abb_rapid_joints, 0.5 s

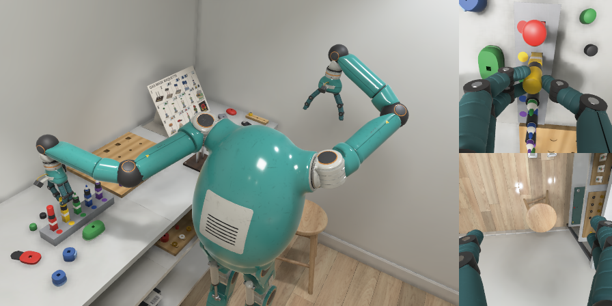R joints 116 51 -51 99 119 -116 -6, 361 -89 1233, 0 0 -100, 0 100 0, 126, tips 0 -75 146, 12 74 147, -12 74 147. L joints -64 20 87 71 -108 103 -11, -394 593 920, 1 -6 -100, -2 100 -6, 11, tips 0 14 144, 12 -14 145, -12 -15 146. Torso joints 474. Base. Camera -1047 -434 1896, 74 39 -55, 52 -85 9
T_ROB_R: MoveAbsJ [115.6,51.3,-51.4,99.0,118.9,-115.5,-5.6], vmax, fine, tool0;
T_ROB_R: g_MoveTo 126.1;
T_ROB_R: Set_thumb [0.0,-74.9,145.6];
T_ROB_R: Set_index [11.5,73.6,146.7];
T_ROB_R: Set_middle [-11.5,73.6,146.7];
T_ROB_L: MoveAbsJ [-63.7,19.7,87.3,71.1,-108.2,103.0,-10.6], vmax, fine, tool0;
T_ROB_L: g_MoveTo 11.2;
T_ROB_L: Set_thumb [0.0,13.9,144.3];
T_ROB_L: Set_index [11.5,-14.0,145.5];
T_ROB_L: Set_middle [-11.5,-15.0,146.2];
Set_torso [474.1];
Set_base [0.0,0.0,0.0];

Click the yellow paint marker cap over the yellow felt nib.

T_ROB_L: MoveAbsJ [-63.9,19.9,87.4,71.0,-108.1,103.2,-10.7], vmax, fine, tool0;
T_ROB_L: g_MoveTo 0.0;
T_ROB_L: Set_thumb [0.0,-1.1,138.3];
T_ROB_L: Set_index [11.5,-4.0,141.9];
T_ROB_L: Set_middle [-11.5,-0.9,141.4];
Set_base [0.2,0.0,0.0];
